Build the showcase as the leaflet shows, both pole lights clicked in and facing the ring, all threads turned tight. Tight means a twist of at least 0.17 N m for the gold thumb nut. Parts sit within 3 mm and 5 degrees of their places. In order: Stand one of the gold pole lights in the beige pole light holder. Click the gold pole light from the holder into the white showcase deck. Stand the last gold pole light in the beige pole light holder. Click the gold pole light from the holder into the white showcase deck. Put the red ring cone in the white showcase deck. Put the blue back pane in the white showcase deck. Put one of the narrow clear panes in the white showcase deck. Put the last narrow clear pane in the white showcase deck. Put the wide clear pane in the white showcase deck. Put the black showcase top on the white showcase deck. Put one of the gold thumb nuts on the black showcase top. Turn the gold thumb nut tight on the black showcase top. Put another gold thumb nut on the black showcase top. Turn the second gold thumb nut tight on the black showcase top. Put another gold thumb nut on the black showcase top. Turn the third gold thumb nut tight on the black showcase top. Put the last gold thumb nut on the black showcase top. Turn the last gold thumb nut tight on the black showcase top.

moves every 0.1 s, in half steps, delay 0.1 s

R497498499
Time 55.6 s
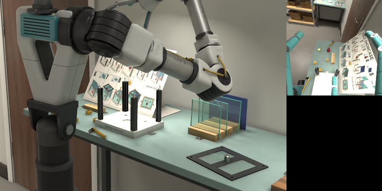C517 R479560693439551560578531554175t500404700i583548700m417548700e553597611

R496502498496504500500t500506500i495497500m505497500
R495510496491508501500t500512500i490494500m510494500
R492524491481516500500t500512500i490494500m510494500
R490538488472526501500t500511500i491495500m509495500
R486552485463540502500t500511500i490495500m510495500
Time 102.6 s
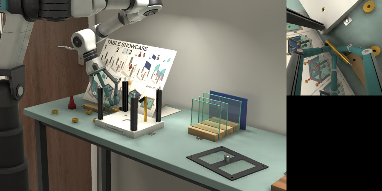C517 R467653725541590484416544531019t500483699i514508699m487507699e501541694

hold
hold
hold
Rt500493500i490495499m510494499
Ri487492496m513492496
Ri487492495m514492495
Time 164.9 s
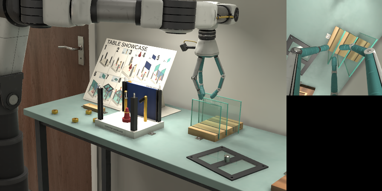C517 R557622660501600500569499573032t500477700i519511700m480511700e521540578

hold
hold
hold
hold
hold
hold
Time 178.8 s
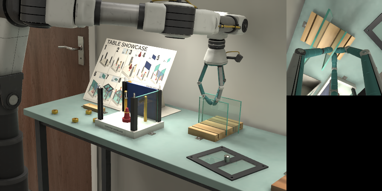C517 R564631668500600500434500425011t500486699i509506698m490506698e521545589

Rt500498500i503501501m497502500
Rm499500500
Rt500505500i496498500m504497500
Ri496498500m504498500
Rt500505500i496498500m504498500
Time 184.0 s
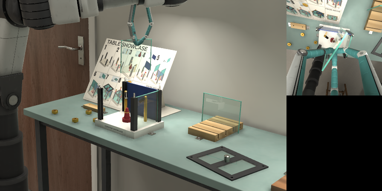C517 R491581692499600495550496414000t500492698i503503699m496503698e518524613

R403524530500454504500e481510559
R435534520500470504500
R463536509501484502500
R485526502
hold
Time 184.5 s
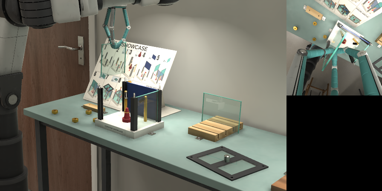C517 R472587699498600493575497434000t500492698i503503699m496503698e514526625

hold
hold
R497508499
R497520499
R498528497
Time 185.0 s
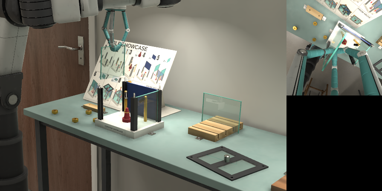C517 R472589699498600494575497434000t500492698i503503699m496503698e514527625

R497526499497500499500
R497522499
R496516500
R498512501
R499508503
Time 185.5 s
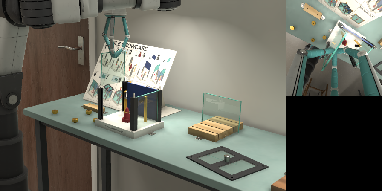C517 R472595699498600492575496434000t500492698i503503699m496503698e514530626

R499506503
R497506502502500499500
R491508494507500496500
R485508488509500492500
R487504487
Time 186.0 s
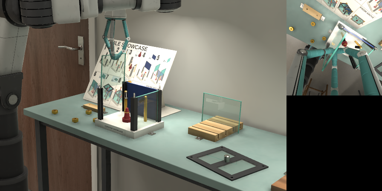C517 R472597699499600494575497434000t500492698i503503699m496503698e515531625

hold
hold
hold
hold
R497520499
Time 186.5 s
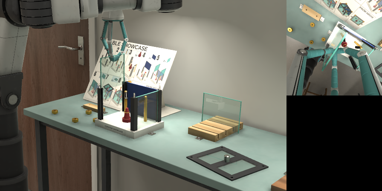C517 R471598698501600497575497434000t500492698i503503699m496503698e515531624

R497544499
R497570499
R497584499
R497588499
R496584498
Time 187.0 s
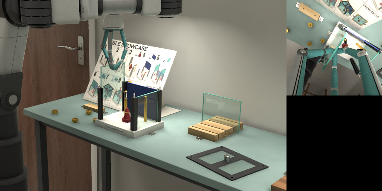C517 R471610698501600496575496434000t500492698i503503699m496503698e515538624

R496568498
R496552500502500499500
R497536499
R497524499e501506497
R497518499
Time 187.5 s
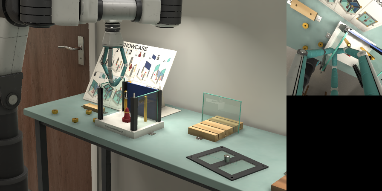C517 R471624698502600497575497434000t500492698i503503699m496503698e515544624

R497516499
hold
hold
hold
R497500499t500519492i477485487m524486487
Rt500507498i492495497m508495497
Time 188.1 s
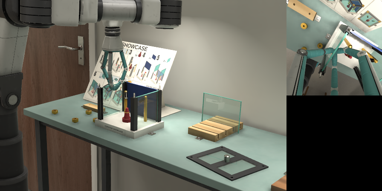C517 R471626697502600497575497434001t500491698i504504699m495504699e515544624

Rt500499500i501500500m499500500
Rt500499500i501500500m499500500
Rt500499500i501500500m499500500
Rt500499500i502501500m498501500
Rt500494500i506503500m494503500
Rt500486500i515507500m487506500
Ri513506500
R496496500t500495501i507503500
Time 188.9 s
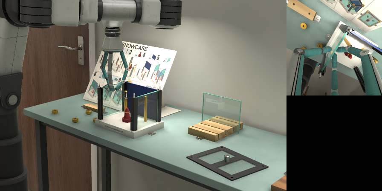C517 R471627697502600497575497434018t500482698i512508699m488508699e515544624

Rm498501501
hold
hold
hold
hold
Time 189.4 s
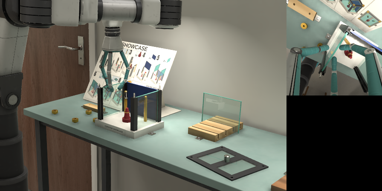C517 R471627697502600497575497434032t500477699i519511699m481511700e515544624

R500472500
R503448498503502498500
R523424492514512491500
R549422483527524483500
R584436473543540475500
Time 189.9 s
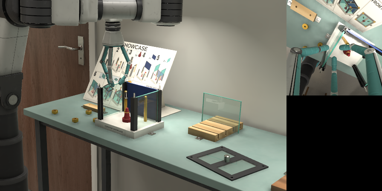C517 R474618697505600501572498431032t500477699i519511699m481511700e517539619

R610460464557550471500
R623478462562556475500
R627486465561556480500
R624492469552554488500
R619498472543552494500e494512383
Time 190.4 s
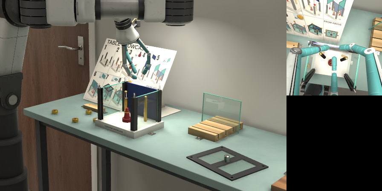C517 R501610692529589535543521412032t500477699i519511699m481511700e522538586

R602500478531544500500e491512415
R582500484520534502500e494506438
R557502490511524502500
R541502493508518502500
R539502494505518504500
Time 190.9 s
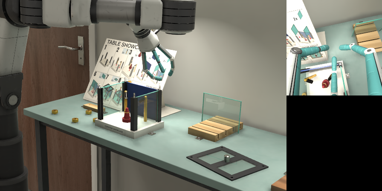C517 R521610688540581542517539409032t500477699i519511699m481511700e520540574

R548502491504522507500
R572506487502530515500
R596512484502538522500
R619518482498546534500
R630522481492550543500
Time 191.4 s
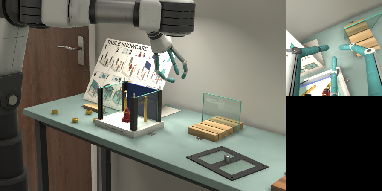C517 R537612685540585535493541409032t500477699i519511699m481511700e520541572

R634524484483552548500
R629526487478552552500
R617526487476548548500e507506612
R601522488476544541500
R581516489478534533500
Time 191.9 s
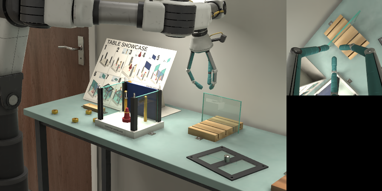C517 R564620680513598511447517417032t500477699i519511699m481511700e521543592

R558512491482526523500
R533508493487516513500
R516502495
hold
R498496497501502497500
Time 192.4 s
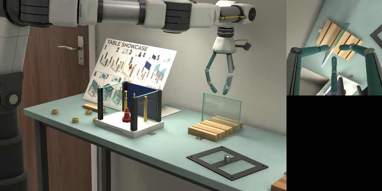C517 R573622678499600499434499425032t500477699i519511699m481511700e520544606

hold
hold
R497516499t500501500m502499500
R496536498t500505500i496498500m504498500
R494548499
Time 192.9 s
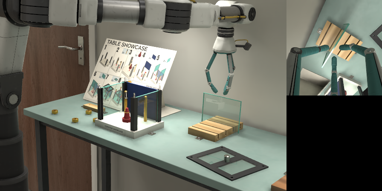C517 R573624678500600500433500425030t500478699i519511699m482510700e520545606

R496542500t500501500i500500501m501499499
R496526500t500507497i491495497m511494496
Rt500501500i499499500m501500500
Rt500505499i494496498m505497499
Rt500497502i503502502m495503502
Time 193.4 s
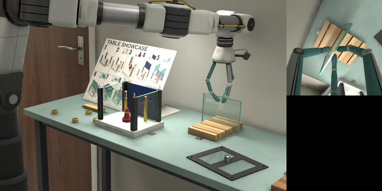C517 R573631678500600500433500425016t500485698i512507698m489507698e520548606

Rt500498501
Rt500500501i500500501m500500501
Rt500505500i496498500m504498500
Ri496497500
Rt500505500i496497500m504498500
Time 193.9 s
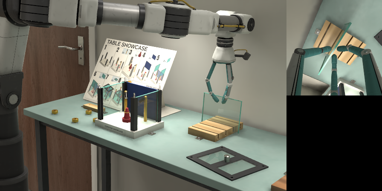C517 R573631678500600500433500425013t500487699i511507699m489507699e520548606

Rt500505500i496497500m504498500
Rt500505500i496498500m504498500
Rt500500499i495497500m504497500
Rt500499500i495497500m504497500
Ri495496500m504496500
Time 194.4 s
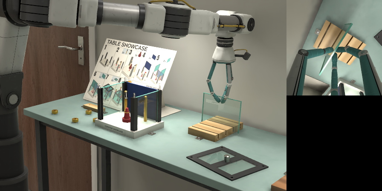C517 R573631678500600500433500425004t500490700i506504700m494504700e520548606

Rt500507498i493495496m506496497
Rt500518493i480489489m519489490
Rt500527488i469482481m530483482
Rt500528487i467481480m532481481
hold
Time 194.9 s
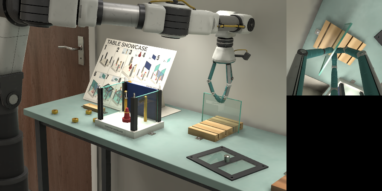C517 R573631678500600500433500425000t500492699i504503699m496503699e520548606

R496492500
R497476499
R497458499
R497448499
R494452499
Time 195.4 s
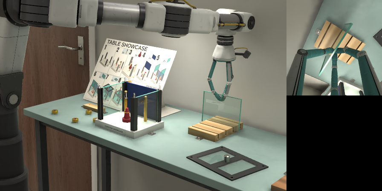C517 R573627678500600500434500425000t500492698i503503699m496503699e520545606

R496466500
hold
hold
hold
R496470498
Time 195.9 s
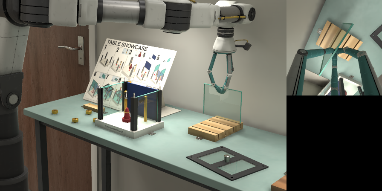C517 R573622678500600500433500425000t500493698i503503699m496503699e520544606

R494442499
R485408498
R469392496
R439394494499500503500
R406406491
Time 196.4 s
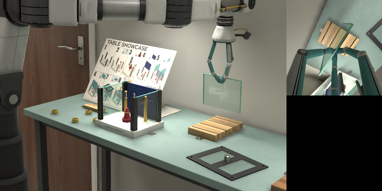C517 R572610678501600500433500425000t500493698i503503699m496503699e521538603

R384424488
R374434488499500503500
R368444486
R367448487499500506500
R374456488
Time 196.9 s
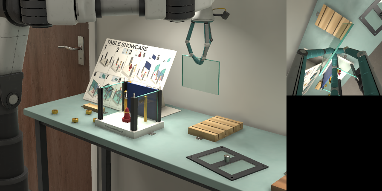C517 R549593676500600500433500425000t500493698i503503699m496503699e521533592

R387464489
R412474492
R435482494
R449486494499500503500e499494491
R449488494e499494491
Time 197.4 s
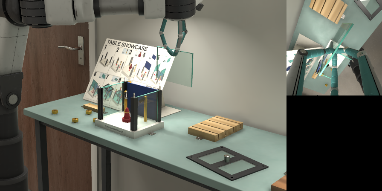C517 R526586674498600500433499425000t500493698i503503699m496503699e521531587

R432484493500498504500e499494491
R412484492
R388482491
R371486487499500503500
R361490486
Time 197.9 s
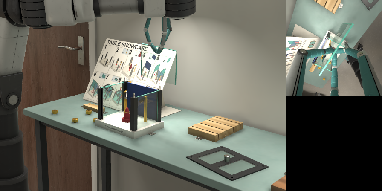C517 R508584672496600500434498425000t500493698i503503699m496503699e521530586

R361494486
R368502486500500504500
R384512488
R416524491
R449530494
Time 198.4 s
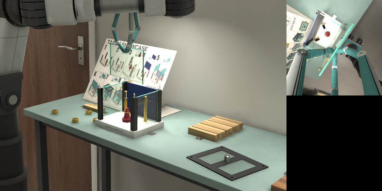C517 R482584669495600500434497425000t500493698i503503699m496503699e521530591

R475524497
R489512498498500501500
hold
hold
hold
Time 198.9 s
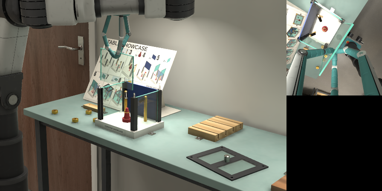C517 R476588669494600500434496425000t500493698i503503699m496503699e521532593

R497508499
R498518501498498501500e501504490
R498526501
R498526501499500503500
R497522499
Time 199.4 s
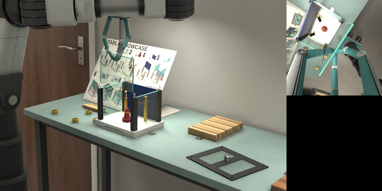C517 R476592669493600499435495425000t500493698i503503699m496503699e521533592

R497516499
R497510499
R499508498
R499506498
R497508499499498498500
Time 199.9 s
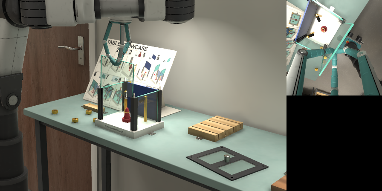C517 R476596668492600499434494425000t500493698i503503699m496503699e521534591

R492508503495498496500
R486508509493500493500
hold
R492500505
hold
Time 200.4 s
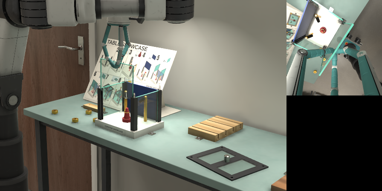C517 R475598669495600496434494425000t500493698i503503699m496503699e521534596

hold
hold
R496520500
R496544500
R496570498
